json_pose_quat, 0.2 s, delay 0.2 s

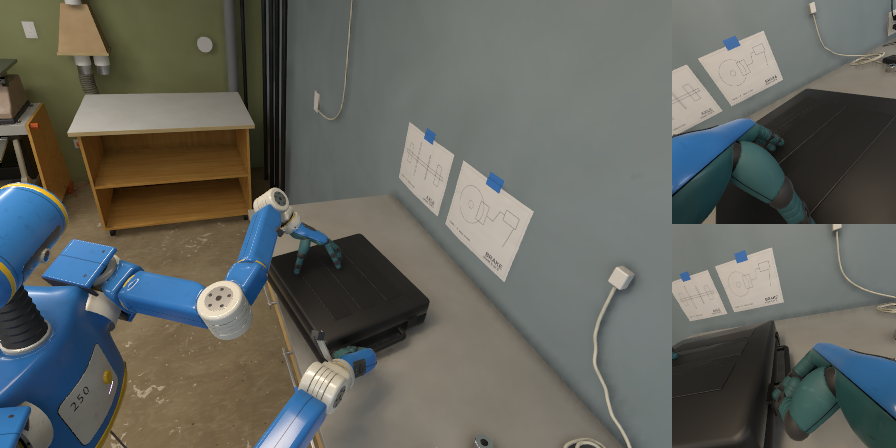R 663 104 56, -17 78 -61, 98 17 -6, 0, tips 21 44 80, 17 48 125, 6 44 75. L 582 350 99, 15 -29 -94, -96 -27 -7, 96, tips 12 12 121, 21 -106 124, 2 -110 125. Base. Camera 553 -528 829, 6 83 -55, 100 -2 8
{"right": {"position": [0.663, 0.104, 0.056], "rotation": [0.357, -0.590, -0.675, -0.264], "gripper": 0.000, "thumb": [0.021, 0.044, 0.080], "index": [0.017, 0.048, 0.125], "middle": [0.006, 0.044, 0.075]}, "left": {"position": [0.582, 0.350, 0.099], "rotation": [0.071, 0.782, -0.600, 0.150], "gripper": 0.096, "thumb": [0.012, 0.012, 0.121], "index": [0.021, -0.106, 0.124], "middle": [0.002, -0.110, 0.125]}, "base": [0.000, 0.000, 0.000]}

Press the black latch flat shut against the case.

{"right": {"position": [0.661, 0.107, 0.056], "rotation": [0.361, -0.584, -0.678, -0.263], "thumb": [0.022, 0.045, 0.081], "index": [0.017, 0.047, 0.124]}, "left": {"position": [0.585, 0.356, 0.078], "rotation": [0.087, 0.783, -0.597, 0.152], "gripper": 0.091, "thumb": [0.012, 0.008, 0.123], "middle": [0.003, -0.105, 0.127]}, "base": [0.000, 0.000, 0.001]}
